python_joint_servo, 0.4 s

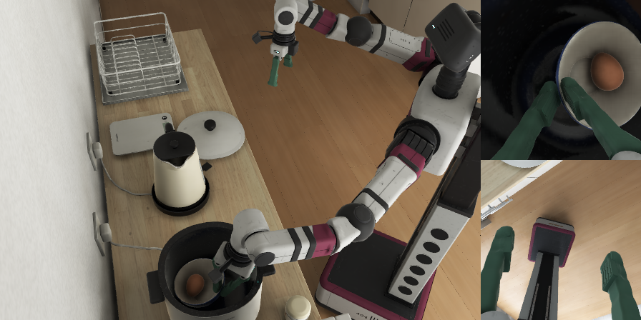R joints 108 2 15 -156 116 -154, 526 38 254, 0 0 -100, 0 -100 0, 100. L joints 16 91 41 -107 80 51, 348 711 130, 18 32 -93, 97 8 22, 3. Torso joints 691. Camera 77 1122 1126, 32 -59 -74, -87 -49 1
right.servo_j([1.879, 0.041, 0.259, -2.731, 2.017, -2.691])
right.gripper.move(0.100)
left.servo_j([0.286, 1.580, 0.713, -1.868, 1.396, 0.893])
left.gripper.move(0.003)
torso.move(0.691)

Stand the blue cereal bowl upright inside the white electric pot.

right.servo_j([1.880, 0.041, 0.256, -2.731, 2.015, -2.692])
left.servo_j([0.277, 1.568, 0.714, -1.870, 1.384, 0.896])
left.gripper.move(0.020)
